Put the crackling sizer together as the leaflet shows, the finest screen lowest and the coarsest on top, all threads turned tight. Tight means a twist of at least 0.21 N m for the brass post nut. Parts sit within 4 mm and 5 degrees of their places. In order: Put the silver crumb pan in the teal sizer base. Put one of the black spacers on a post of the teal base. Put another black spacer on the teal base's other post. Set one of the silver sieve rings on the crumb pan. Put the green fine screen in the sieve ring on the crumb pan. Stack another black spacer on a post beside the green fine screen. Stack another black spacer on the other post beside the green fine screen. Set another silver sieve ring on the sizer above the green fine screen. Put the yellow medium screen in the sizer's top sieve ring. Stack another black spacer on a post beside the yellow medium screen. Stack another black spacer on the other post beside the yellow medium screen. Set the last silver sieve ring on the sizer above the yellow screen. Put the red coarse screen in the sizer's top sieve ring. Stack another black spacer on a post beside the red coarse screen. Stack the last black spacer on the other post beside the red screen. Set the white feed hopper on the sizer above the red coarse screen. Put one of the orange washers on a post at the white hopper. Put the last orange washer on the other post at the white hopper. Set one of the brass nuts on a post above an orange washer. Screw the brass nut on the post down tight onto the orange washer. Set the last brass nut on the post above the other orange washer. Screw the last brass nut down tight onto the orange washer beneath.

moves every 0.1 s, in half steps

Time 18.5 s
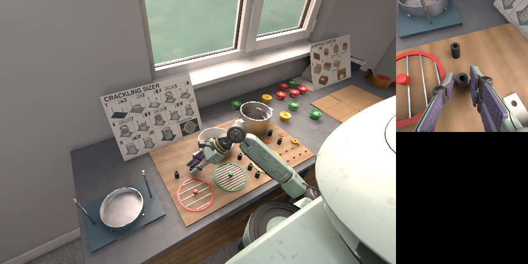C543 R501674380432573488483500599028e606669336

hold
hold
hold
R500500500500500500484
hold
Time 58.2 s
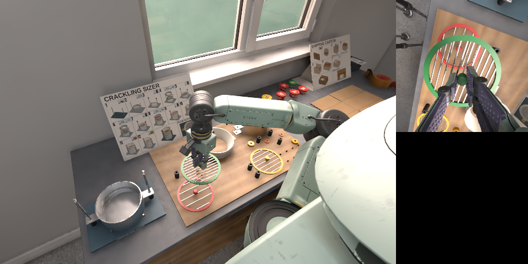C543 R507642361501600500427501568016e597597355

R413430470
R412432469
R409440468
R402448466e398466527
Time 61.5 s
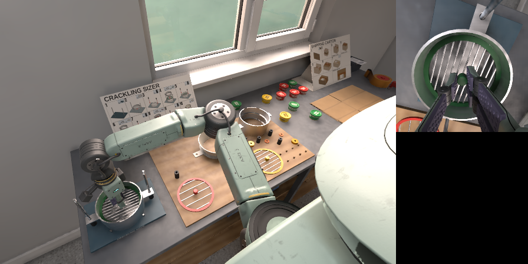C543 R438664337500600500428500569016e522599369

hold
hold
R500502500502498499511
hold
R500500500500500500500
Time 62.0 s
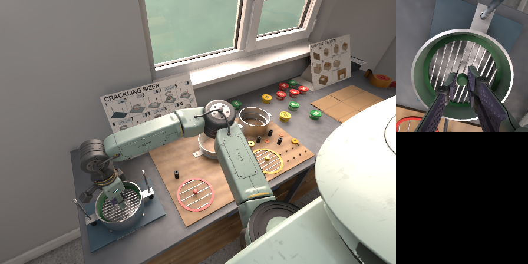C543 R438665337501600500427500568023e521599369

hold
hold
hold
R500490500
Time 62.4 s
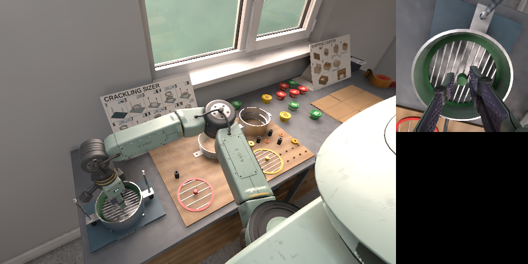C543 R438665337501600500427500569027e522599369

R500472500
R503452510498500501500
R509438528495500504500
R518426547492500509500
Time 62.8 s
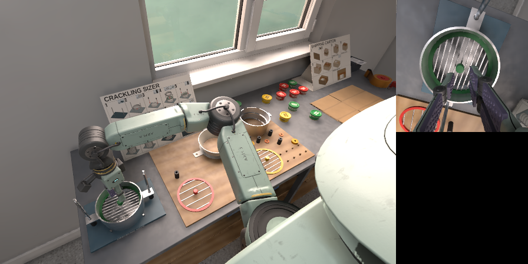C543 R439654341499600498427500569027e525596369

R525418561488500511500
R537426572487500512500
R548444581487500512500
R561472585487500512500
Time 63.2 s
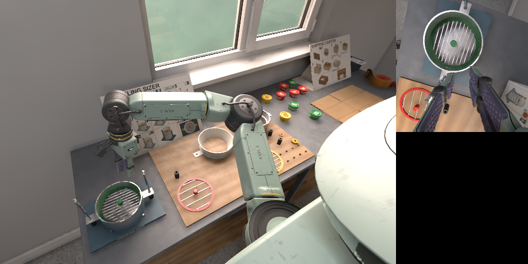C543 R447640356489599489427500569027e540596372

R570502580487500510500
R579528576487500510500
R583546565488498511500
R585554551488498511500
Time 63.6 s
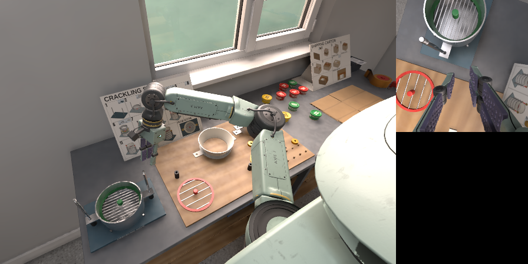C543 R464646371481596480427500568027e560606373

R587560540488500511500
R587560530488500511500
R588562524487500510500
R575550517489500508500
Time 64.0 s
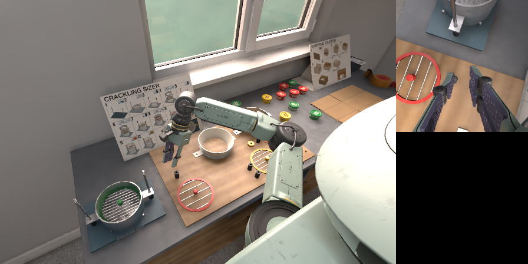C543 R482659377473592472427500568027e581621369

R557538510492500506500
R535522504
hold
R503502500
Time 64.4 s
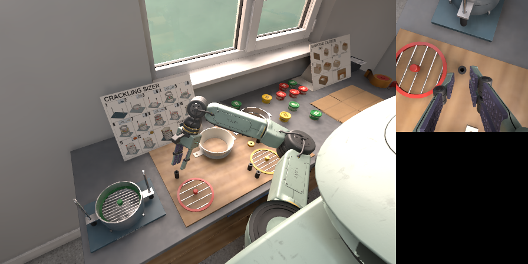C543 R488663377471591469427500568027e589627365

hold
hold
R495512496498500501500
R491526492
R489538488
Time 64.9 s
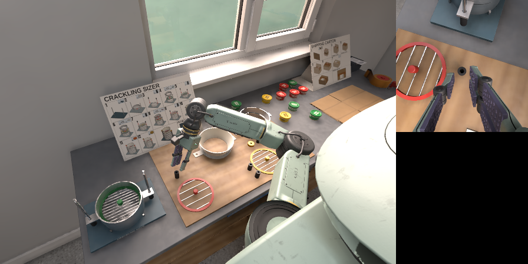C543 R487665377471590469427500568027e588628366

R488540487
R489534488
R492528489
R495516494
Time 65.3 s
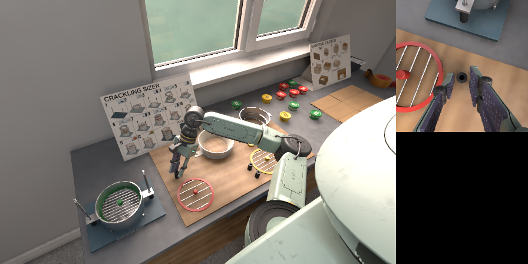C543 R485673374471590469427500568027e588632366

hold
R500500500
hold
R500500500500500500485
hold
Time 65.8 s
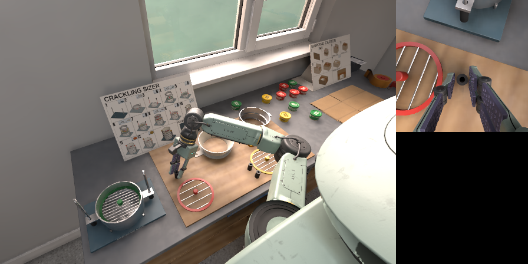C543 R485673374471590469427500568023e588633366

hold
hold
hold
hold
R500500500500500500493
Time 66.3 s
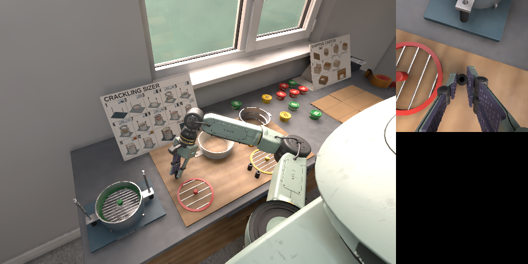C543 R485673374471590469427500568017e588633366

hold
hold
hold
R500496500500500500504
R500482500
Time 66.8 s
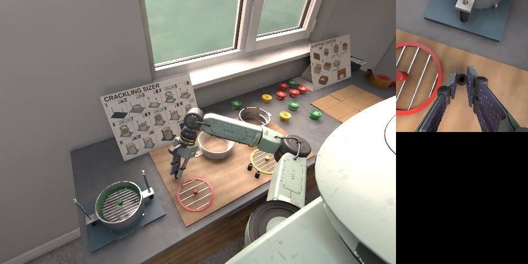C543 R485673374471590469427500568017e588632366

R497464500
R488446491
R477434482
R468420477
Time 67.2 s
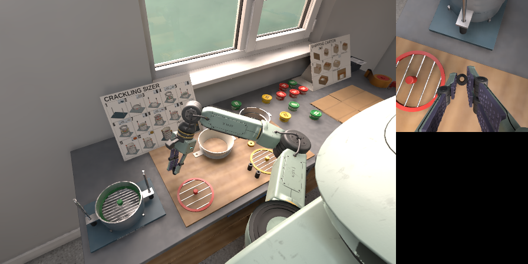C543 R482663372471591469427500568017e585627367

R460410473
R456404471
R456404471
R454404469
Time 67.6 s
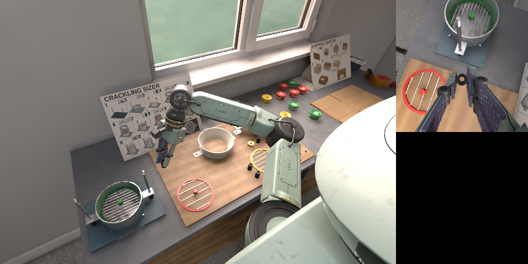C543 R474643366471591469427500568017e576615371

R449408465500502500500
R440418457
R430432450
R419452445
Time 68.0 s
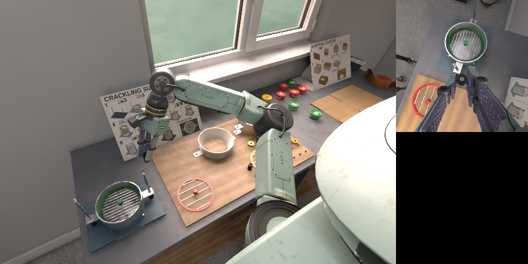C543 R461625358471591469427500569017e563603372

R414472442
R409490438
R408504437
R408512437
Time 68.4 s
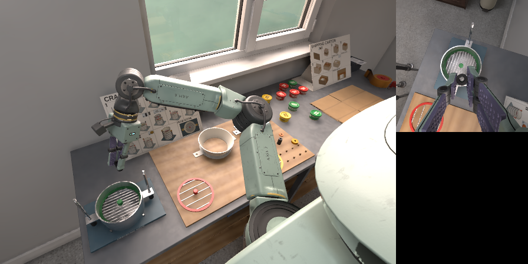C543 R443622345472591469427501568017e545597372

R409514438
R410516440
R417516445
R436512458
